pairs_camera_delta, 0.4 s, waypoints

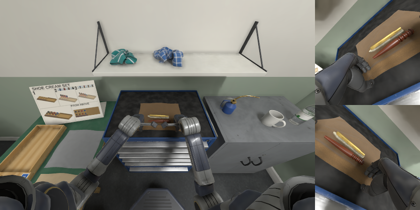R 118 139 664, 0 66 75, 0 -75 66, 28, tips 15 25 125, 21 68 125, 4 68 125, -13 69 122, -27 71 109. L -100 137 666, 0 66 75, 0 75 -66, 29, tips 15 -25 125, 21 -68 126, 4 -69 126, -13 -69 122, -27 -71 110. Base. Head 0 46. Camera 1550, 0 -70 -72

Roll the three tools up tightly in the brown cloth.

R: position x=+0 y=-1 z=+3 rotation rx=-0.1 ry=+0.1 rz=+0.0 grip=-11 thumb thumb_x=+0 thumb_y=+6 thumb_z=+0 index index_x=+0 index_y=-5 index_z=+0 middle middle_x=+0 middle_y=-5 middle_z=+0 ring ring_x=+0 ring_y=-5 ring_z=+0 little little_x=+0 little_y=-5 little_z=+0 | L: position x=+0 y=-1 z=+3 grip=-12 thumb thumb_x=+0 thumb_y=-6 thumb_z=+0 index index_x=+0 index_y=+6 index_z=+0 middle middle_x=+0 middle_y=+6 middle_z=+0 ring ring_x=+0 ring_y=+6 ring_z=+0 little little_x=+0 little_y=+4 little_z=+0 | base forward=+0 left=+0 turn_left=+0.0
